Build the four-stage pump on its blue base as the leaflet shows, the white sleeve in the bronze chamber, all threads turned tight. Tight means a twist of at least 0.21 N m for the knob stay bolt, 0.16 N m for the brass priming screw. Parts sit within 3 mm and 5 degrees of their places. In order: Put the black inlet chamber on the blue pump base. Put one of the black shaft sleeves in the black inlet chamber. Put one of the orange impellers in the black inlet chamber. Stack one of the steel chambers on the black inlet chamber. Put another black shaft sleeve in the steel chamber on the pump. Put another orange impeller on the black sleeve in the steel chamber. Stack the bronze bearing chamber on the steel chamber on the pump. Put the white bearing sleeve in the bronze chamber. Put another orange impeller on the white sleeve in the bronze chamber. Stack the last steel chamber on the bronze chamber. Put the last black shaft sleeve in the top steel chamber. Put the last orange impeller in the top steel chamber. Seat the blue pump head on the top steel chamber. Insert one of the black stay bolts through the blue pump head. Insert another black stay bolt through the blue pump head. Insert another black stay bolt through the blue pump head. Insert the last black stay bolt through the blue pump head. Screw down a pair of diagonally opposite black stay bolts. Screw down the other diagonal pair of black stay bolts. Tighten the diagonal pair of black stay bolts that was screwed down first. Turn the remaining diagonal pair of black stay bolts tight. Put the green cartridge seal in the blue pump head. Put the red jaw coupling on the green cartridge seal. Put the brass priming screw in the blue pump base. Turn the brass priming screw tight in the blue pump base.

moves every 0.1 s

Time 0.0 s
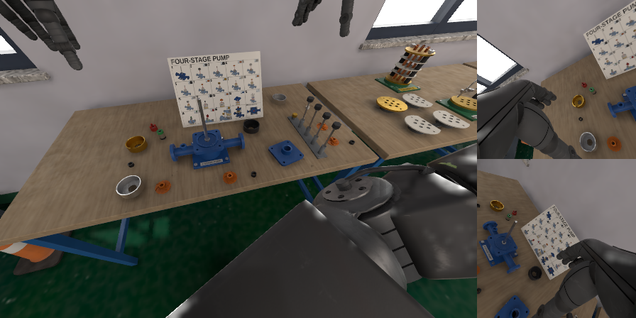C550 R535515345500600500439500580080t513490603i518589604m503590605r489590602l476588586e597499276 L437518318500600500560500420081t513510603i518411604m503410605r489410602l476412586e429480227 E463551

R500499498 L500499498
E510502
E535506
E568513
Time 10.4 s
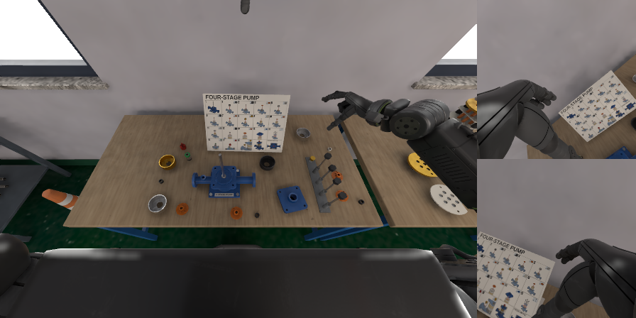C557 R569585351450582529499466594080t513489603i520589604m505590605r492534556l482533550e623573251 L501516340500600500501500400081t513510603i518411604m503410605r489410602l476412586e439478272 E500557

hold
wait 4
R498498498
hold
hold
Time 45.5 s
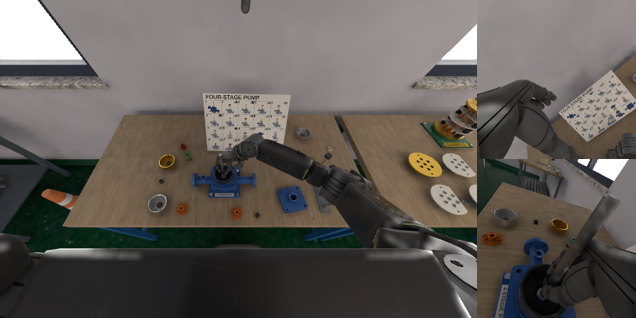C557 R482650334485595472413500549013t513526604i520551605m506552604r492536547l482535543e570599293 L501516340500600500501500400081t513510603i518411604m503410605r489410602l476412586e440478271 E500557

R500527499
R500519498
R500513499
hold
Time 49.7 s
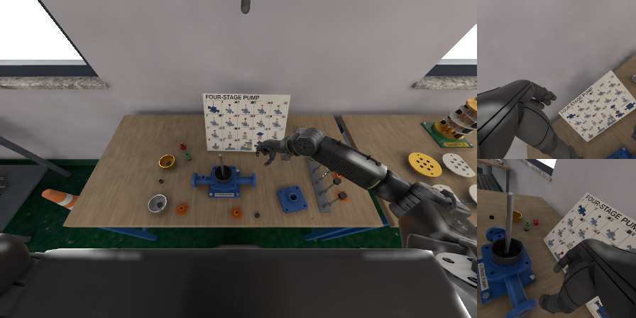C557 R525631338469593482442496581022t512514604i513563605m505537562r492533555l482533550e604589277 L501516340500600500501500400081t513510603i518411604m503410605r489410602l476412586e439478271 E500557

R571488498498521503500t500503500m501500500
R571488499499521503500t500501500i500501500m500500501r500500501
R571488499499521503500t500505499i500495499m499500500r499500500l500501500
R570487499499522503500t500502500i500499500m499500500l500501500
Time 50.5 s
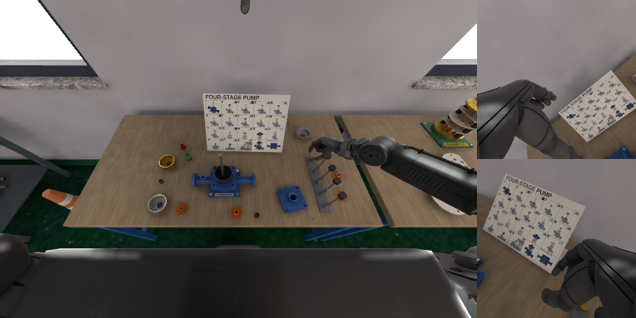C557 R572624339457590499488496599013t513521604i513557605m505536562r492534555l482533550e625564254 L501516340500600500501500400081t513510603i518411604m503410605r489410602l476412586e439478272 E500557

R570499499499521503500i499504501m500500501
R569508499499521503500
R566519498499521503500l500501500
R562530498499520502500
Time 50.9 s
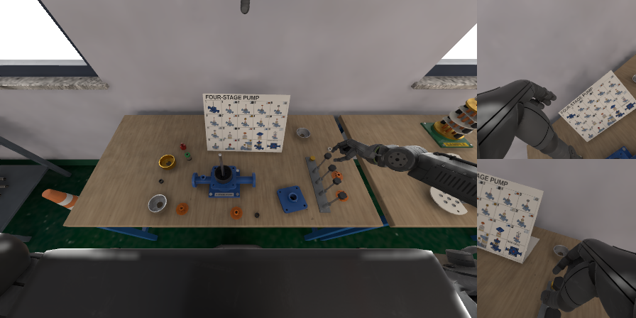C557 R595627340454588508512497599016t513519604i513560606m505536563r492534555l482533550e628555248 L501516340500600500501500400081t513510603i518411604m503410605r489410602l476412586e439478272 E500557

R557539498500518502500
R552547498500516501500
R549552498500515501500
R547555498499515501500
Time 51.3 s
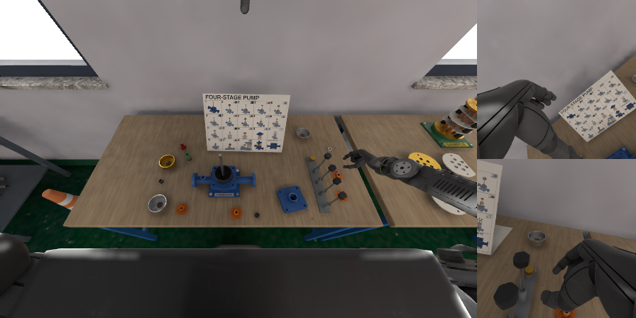C557 R612642340454587516531498595017t513519604i513560606m505536563r492534555l482533550e627562249 L501516340500600500501500400081t513510603i518411604m503410605r489410602l476412586e439478272 E500557

R545555498499514501500
R542554497499514501500
R536548496500512501500
R529540497500510501500
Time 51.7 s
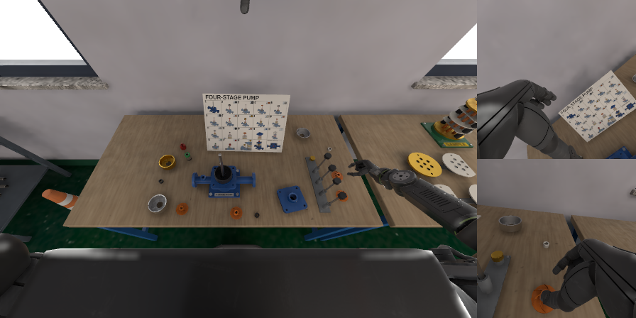C557 R627659340455586523544500590017t513519604i513560606m505536563r492534555l482533550e621579249 L501516340500600500501500400081t513510603i518411604m503410605r489410602l476412586e439478272 E500557

R519529497500507500500
hold
hold
R499501499
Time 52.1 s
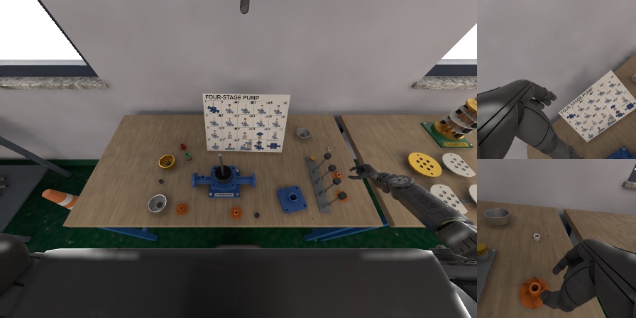C557 R631665340456586525549500587017t513519604i513560606m505536563r492534555l482533550e617586251 L501516340500600500501500400081t513510603i518411604m503410605r489410602l476412586e439478272 E500557

hold
hold
R496507503
R494514507
R491521510
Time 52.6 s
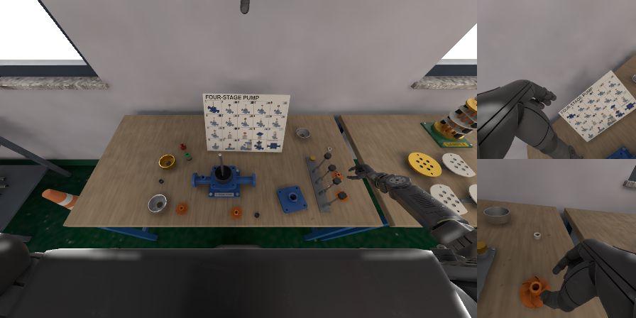C557 R630667341456586524549500587017t513519604i513560606m505536563r492534555l482533550e615589252 L501516340500600500501500400081t513510603i518411604m503410605r489410602l476412586e439478272 E500557

R489524510
R488523508
R489519506
R491514504
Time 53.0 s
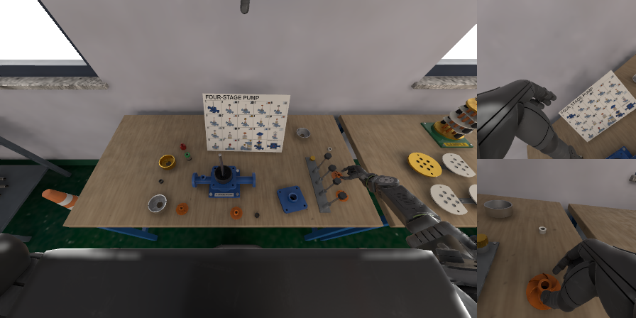C557 R627675344456586524548500587017t513519604i513560606m505536563r492534555l482533550e609596257 L501516340500600500501500400081t513510603i518411604m503410605r489410602l476412586e439478271 E500557

R492511502
hold
hold
hold
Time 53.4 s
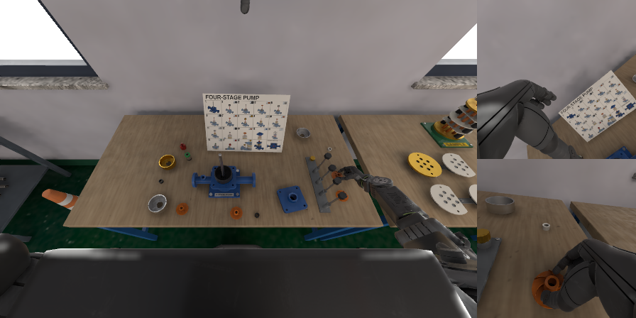C557 R625678345456586525549500587016t513519604i513560606m505536563r492534555l482533550e606598260 L501516340500600500501500400081t513510603i518411604m503410605r489410602l476412586e439478272 E500557

R499500499t500502501i500496500
Rt500504501i500494500
Rt500505500
Rt499506500i500493500
Rt499506500i500494500
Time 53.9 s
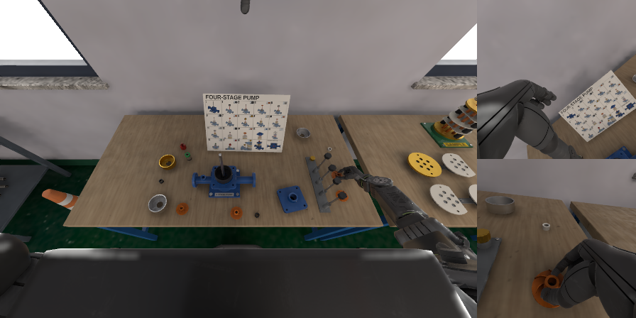C557 R625678345456587525549500587010t514523605i513555606m505536562r492534555l482533550e606598260 L501516340500600500501500400081t513510603i518411604m503410605r489410602l476412586e439478272 E500557

Rt499505500i501493500
Rt499503499i500495499
Rt500507497i501491497m500500499r499500499l501500499
Rt500512496i502487495m500500497r499500497l501500498
Rt500514496i502487495
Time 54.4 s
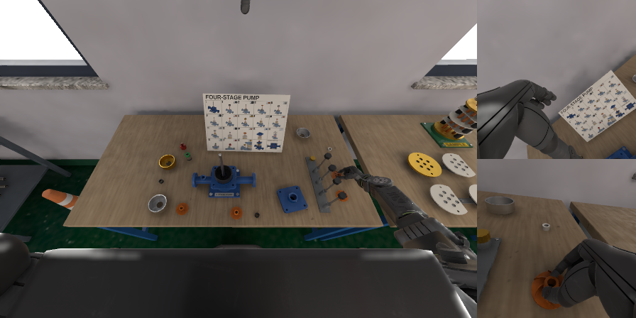C557 R625678345456587525549500587007t513524605i513552606m505536562r491534554l482533549e606598260 L501516340500600500501500400081t513510603i518411604m503410605r489410602l476412586e439478272 E500557

Rl500500498
Rt500513496m500500497r500500498l500500498
Rr500500498
hold
Rm500500497r500500498l501501498
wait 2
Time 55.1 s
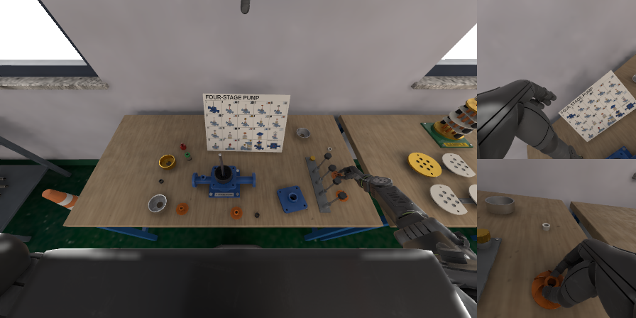C557 R625678345456587525549500587007t514525604i513552605m505537556r492534550l482534545e606598260 L501516340500600500501500400081t513510603i518411604m503410605r489410602l476412586e439478272 E500557

R500487499m500500498r500501498l500500498e513487495
R500475499e523476489
R499460499t501511497i502490497m500501498r500501498e533463485
R498451498t501512497i502489497l500501499e534454485
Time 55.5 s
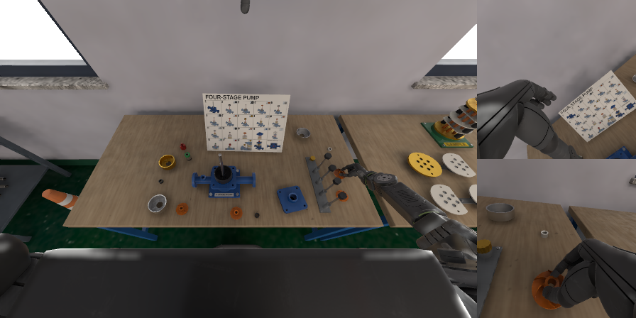C557 R625670345457587525549500587007t513525604i513552605m505537554r492535548l482534543e612592257 L501516340500600500501500400081t513510603i518411604m503410605r489410602l476412586e439478271 E500557

R498442498i502488496r500501499
R497435499t501513496
R495432499r500501499
R492431498500499501500
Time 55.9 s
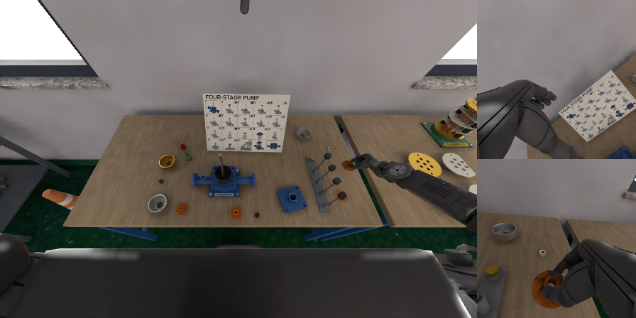C557 R625649345457587525549499587007t513525604i513552606m505538553r492536547l482535543e623572254 L501516340500600500501500400081t513510603i518411604m503410605r489410602l476412586e439478272 E500557

R481435497499497501500
R469441497499495501500
R454452497500492501500
R443464497500491500500
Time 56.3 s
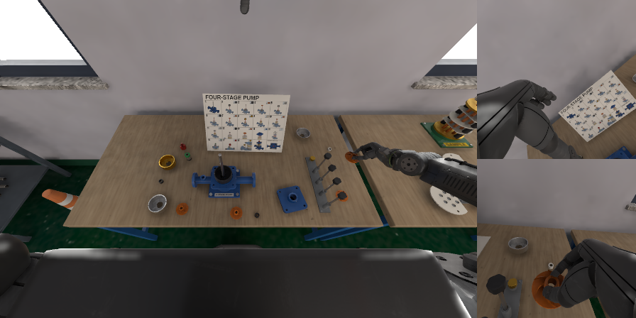C557 R615631344455587522544500590007t513525604i513552606m505538553r492536547l482535543e627556250 L501516340500600500501500400081t513510603i518411604m503410605r489410602l476412586e439478272 E500557

R435475497500489500500
R431482497500489500500
R430486497501488501500
R430488496501488501500
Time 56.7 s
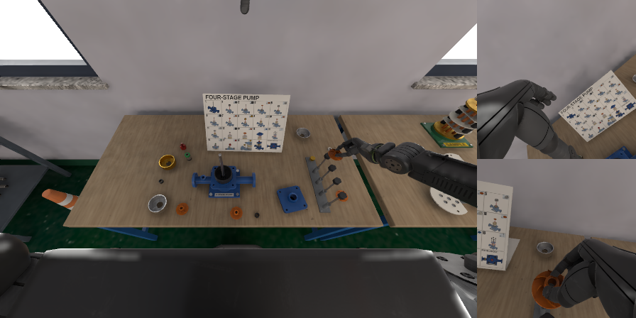C557 R593626343453587516532500595007t513525604i513552606m505538553r492536547l482535543e628555249 L501516340500600500501500400081t513510603i518411604m503410605r489410602l476412586e439478272 E500557

R430488496501488501500t502512497m500500499
R431489495500488500500
R431488496500488500500
R432489496500488500500
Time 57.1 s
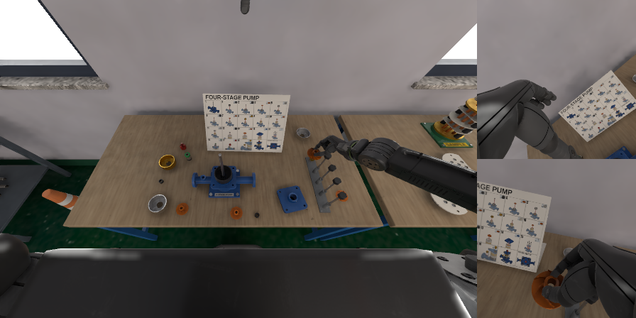C557 R571622342451587509519500598007t514525605i513552606m505538552r492536547l482535543e626560253 L501516340500600500501500400081t513510603i518411604m503410605r489410602l476412586e439478272 E500557

R432489496500489500500
R432489496500489500500
R431489496500489500500e484527530
R431488496500488501500e481526533
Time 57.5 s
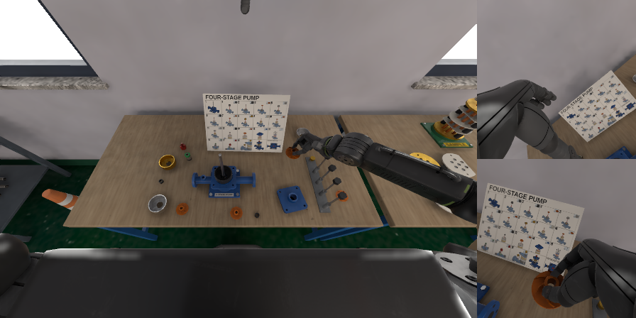C557 R548619340451587503506501600007t514525605i513552606m505538552r492536547l482535543e622569261 L501516340500600500501500400081t513510603i518411604m503410605r489410602l476412586e439478272 E500557

R431489496500488501500e478526535
R432489496500488500500
R432489495500489500500
R432489495501489500500
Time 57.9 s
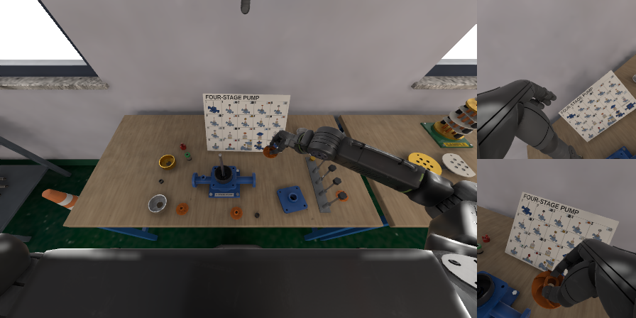C557 R526616339450587496493501600007t514525605i513552606m505538552r492536547l482535543e614578273 L501516340500600500501500400081t513510603i518411604m503410605r489410602l476412586e439478271 E500557

R431489495501489500500t501509498i501492498
R432489496500488500500t501510497i501490497
R434489496500489500500t501509497i501492497e457513539
R439490496500490500500t501508498i501492498m500500501r500500501
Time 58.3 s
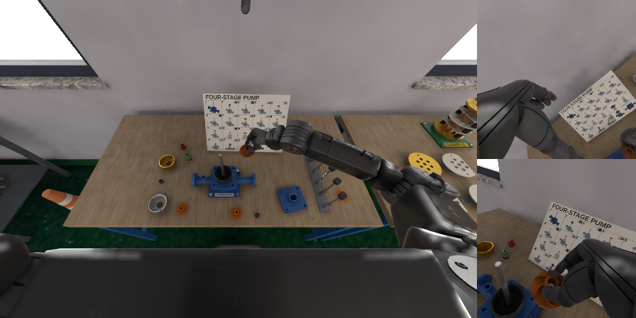C557 R504612337451587490480501598007t514525604i513552605m505538552r492536547l482535543e600585286 L501516340500600500501500400081t513510603i518411604m503410605r489410602l476412586e440478271 E500557

R449491496500492500500t501509497i501491497
R460493497500493501500t501510497i501490497
R476495497t501511497i502488496
Rt501508498i501492498r500500499
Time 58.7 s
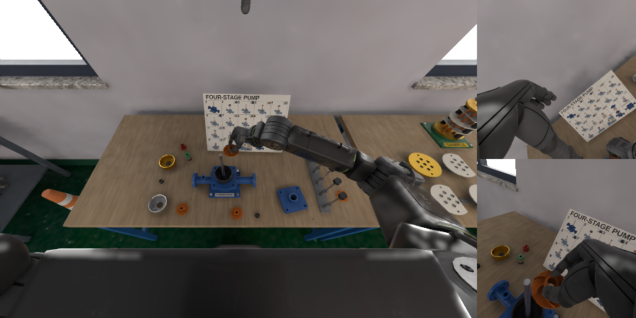C557 R492610336452587486473501596007t514525604i513552605m505538553r492536548l482535543e590587293 L501516340500600500501500400081t513510603i518411604m503410605r489410602l476412586e440478271 E500557

Rt501506499i501494499m500500501r500500501l500500501
R500499499501500500500m500500502l500499501
Ri501493498l501499502
Rt500506499m500500502r500499501
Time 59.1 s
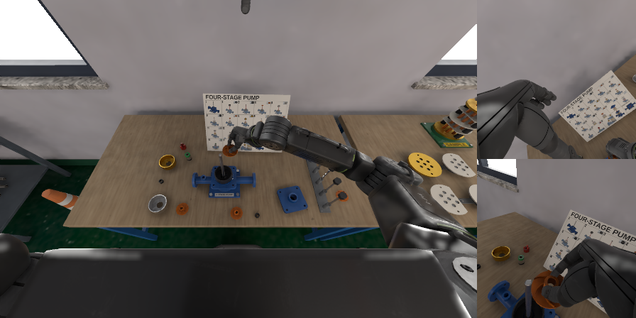C557 R491610336452587486473500596007t514525605i513553606m505537555r492536549l482534544e589587294 L501516340500600500501500400081t513510603i518411604m503410605r489410602l476412586e440478271 E500557

hold
R493500497
R483501495
R475503493
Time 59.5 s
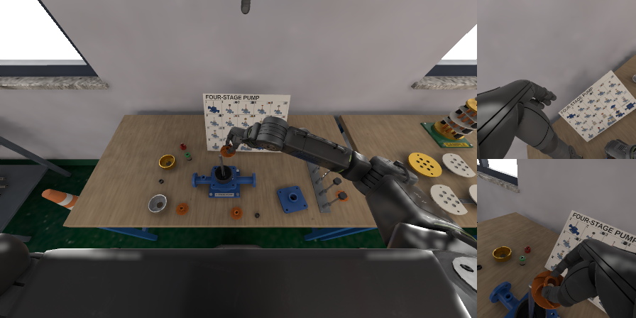C557 R488610335452587486473500596008t514524605i513552606m505537555r492535549l482534545e587588294 L501516340500600500501500400081t513510603i518411604m503410605r489410602l476412586e439478271 E500557

R474504492
R479505493501500499500
R488507495
R495508497
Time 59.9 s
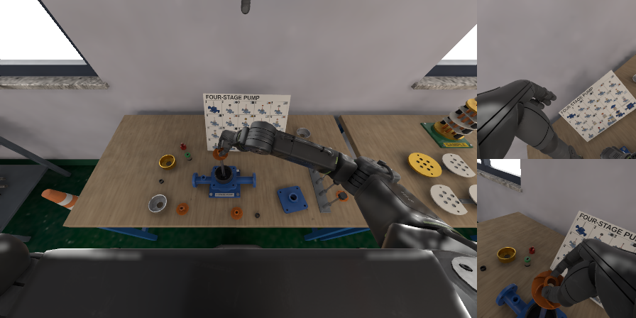C557 R482613334453587487473500596008t514524605i513552606m505537555r492535549l482534545e581590296 L501516340500600500501500400081t513510603i518411604m503410605r489410602l476412586e440478271 E500557

R499509498
R500507499
hold
hold
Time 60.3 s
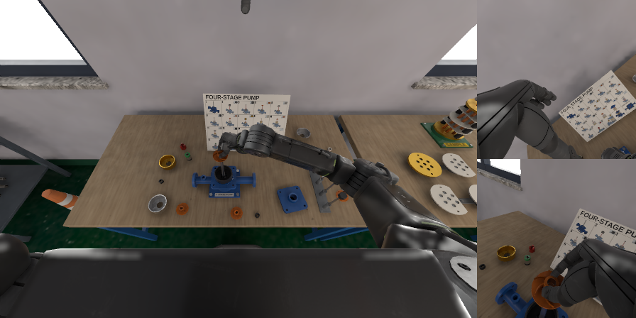C557 R482615334453587487473500596008t514524605i513552606m505537555r492535549l482534545e581592295 L501516340500600500501500400081t513510603i518411604m503410605r489410602l476412586e440478271 E500557

hold
hold
R500510499
R500522499
R500534499e500511491
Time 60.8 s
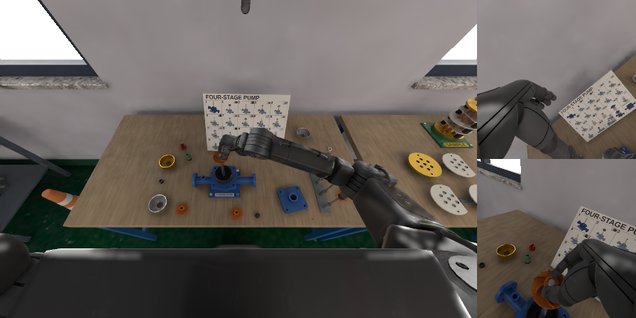C557 R482619334453587487473500596008t514524605i513552606m505537555r492535549l482534545e581593294 L501516340500600500501500400081t513510603i518411604m503410605r489410602l476412586e440478271 E500557

R500540499e500512489
R500543498e498513489
R500544498t500507498
R500545498t500509497i501492498
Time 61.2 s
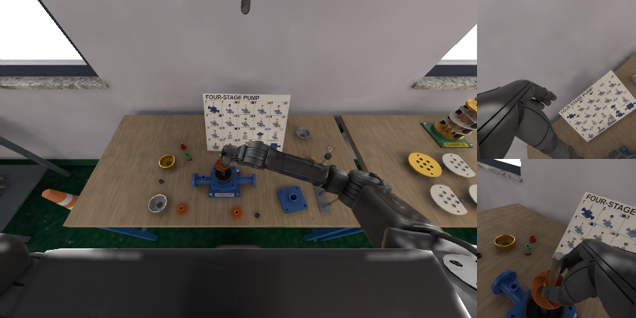C557 R482633334453587487473500596008t514525605i513552606m505537555r492535549l482534545e581597290 L501516340500600500501500400081t513510603i518411604m503410605r489410602l476412586e440478271 E500557

R500544499t500507498i501494498
R499542499t500508498i501492498
R499539499t500509497i501491497m500500499r500501499l500500499
R500531499t501510497i502489497m500500498
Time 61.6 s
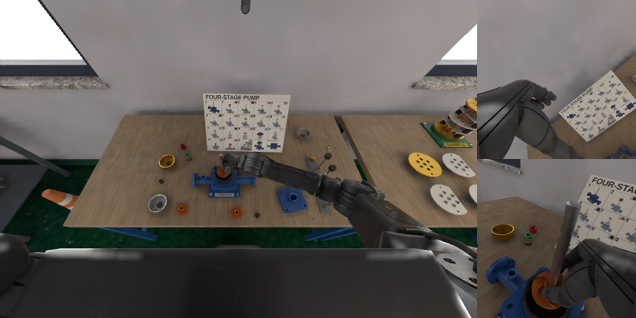C557 R482648334453587487473500596007t513525604i513552606m505537555r492535549l482534544e578602286 L501516340500600500501500400081t513510603i518411604m503410605r489410602l476412586e440478271 E500557

R500523499t501509497i502491497r500501498
R500516499t501510497i502490497l500501499
R500511499t500507498i500494498
R500506499t500506499m500500501r499500501
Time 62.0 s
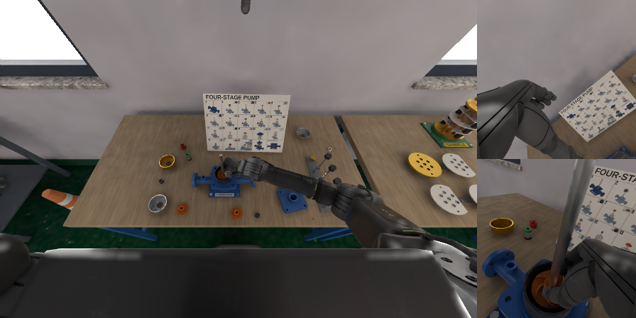C557 R482653334453587487473500596007t513525604i513552605m505537554r492536548l482535543e577604285 L501516340500600500501500400081t513510603i518411604m503410605r489410602l476412586e440478271 E500557

Rl500499501
Rt501506499m500500502r500499502
R500500499i501494499l500499502
hold
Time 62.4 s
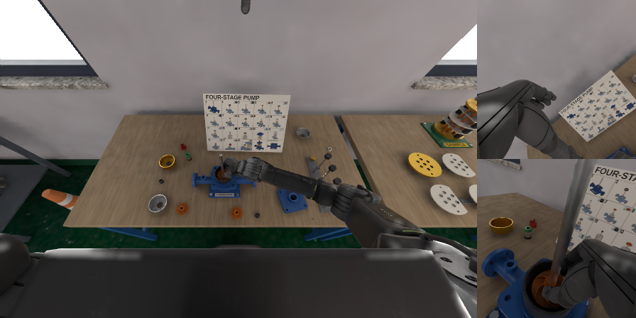C557 R482654334453587487473499596008t514525605i513553606m505537555r492535549l482534545e577605284 L501516340500600500501500400081t513510603i518411604m503410605r489410602l476412586e440478271 E500557

hold
hold
Li501500500r500507501l500501501
Lm501500500r500532497l501517506
Li502500500m502500500r501553476l505544499
